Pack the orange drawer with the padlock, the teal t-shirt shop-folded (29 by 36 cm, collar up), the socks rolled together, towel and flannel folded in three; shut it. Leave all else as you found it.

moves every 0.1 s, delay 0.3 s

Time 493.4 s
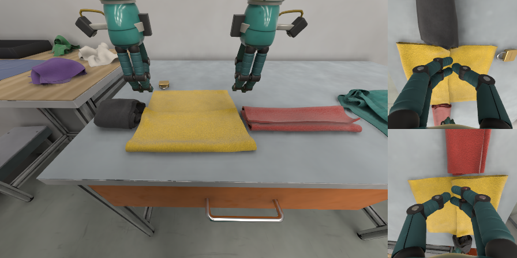C543 R531532324500600509499509400005t500485644i512506647m488507647e595468282 L470533324500600509500491600000t500506642i512494646m488495646e405461283 E500543

R500494501t500500499i500496498m500496498e500506499 L500494501t500510503i500496501m500497501e500507499
R500500500t500511495i500488494m500488494 Li500497502
Rt500521490i500481490m500481490 L500504500500500501500
R500502500500500500500t500521489i500483490m500482490 L500503500t500497499i500503499m500503499
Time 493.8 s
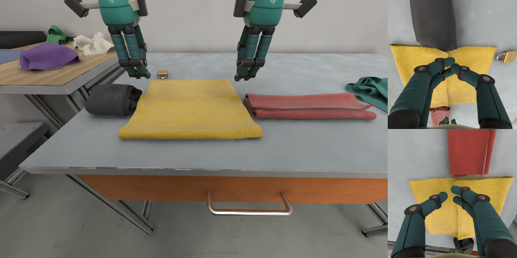C543 R531526326500599512499512401005t500483644i512504646m488506647e596472284 L470526326501599512500488599000t500508642i512496645m488497645e403465285 E500543

Rt500514493i500488493m500488494 Lt500486494i500512494m500512495
Rt500507497i500493496m500494497 Lt500477488i500519489m500519490
Rt500501500i500498499m500499500 Lt500482490i500515492
Rt500495502i500503502m500504502 Lt500490495i500508496m500509495
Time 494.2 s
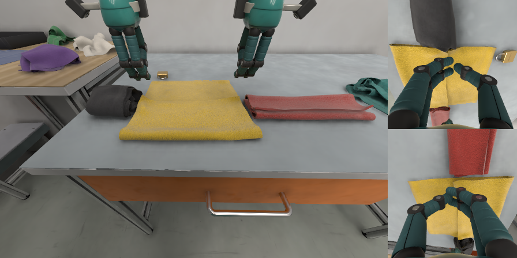C543 R531526326500599511499511401000t500492640i512496643m488497642e596472284 L470527326500599512501488599000t500506641i512499644m488499644e403465285 E500543

Rt500491503i500506503m500507503 Lt500511505i500487504m500486503
R500501503t500490503i500509503m500510503 L500501503t500520504i500481503m500482502
R499501508499500500500t500489503i500517503m500517503 L499501508499500500500t500523504i500475503m500476503
R499501514t500490502i500522502m500521502 L499501514498500500500i500482501m500482501
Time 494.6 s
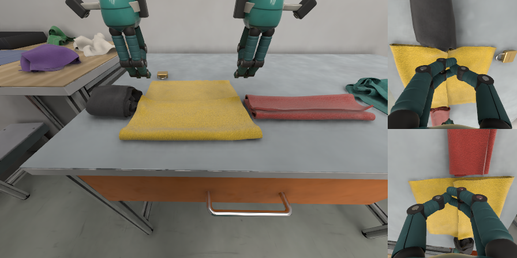C543 R531526326500599511499511401000t500486643i512500645m488502645e596472284 L470527326500599512501488599000t500507642i512495645m488496645e403465285 E500543

R499501518498500500500i500519501m500518501 L499501518498500500500t500507501m500489501
R499502521497500500500 L500502520497500499500t500502500i500497500
R498503521497500500500 L500503522497500499500m500499500
R498504521498500500500i500502499 L499504522497500500500
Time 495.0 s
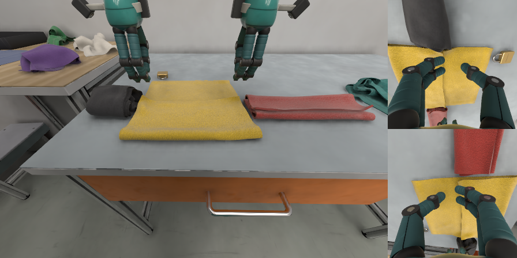C543 R531527332500600509499509400030t500475645i512521647m488522647e593472285 L470527332500600509501491600035t500527645i512475647m488475647e406465286 E500543

R499505520498500500500m500500499 L499504520t500499500
R499505519497500500500 L499505518498500500500i500501500m500501500
R499505518497500500500 L499505518497500500500
R498506517498500500500 L499506517497500500500
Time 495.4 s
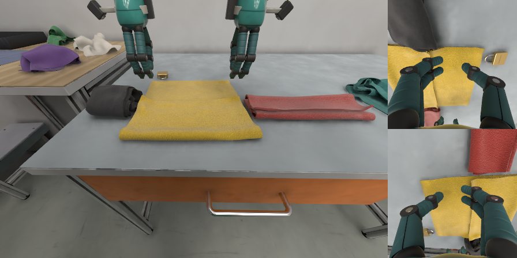C543 R530528340500600505499505400034t500474645i512524647m488525647e586472288 L470529340500600505500495600035t500527645i512475647m488475647e412466289 E500543

R499507516498500500500 L500507515498500500500
R499507515498500500500 L500508514498500500500
R499507514498500500500 L499508513497500500500
R499509512498500500500 L499509512
